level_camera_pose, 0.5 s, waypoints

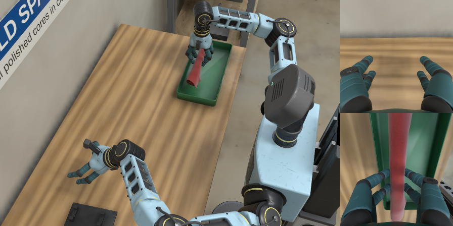R 117 1073 1124, -1 100 -1, 96 0 -29, 23, tips 18 -19 131, 19 21 132, -19 20 132, -19 -19 131. L -276 1056 628, -73 64 24, 31 0 95, 96, tips 19 56 131, 19 -56 131, -19 -56 131, -19 56 131. Base. Camera 1156, 0 79 62, 100 0 0
R529768531499600499596500471023t500500500i500500500m500500500r500500500 L431764407427564524531500595096t500500500i500500500m500500500r500500500 B500500500

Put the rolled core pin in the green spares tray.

R531768533500600500596499471008t500526488i500462478m500463479r500536479 Lt500500501
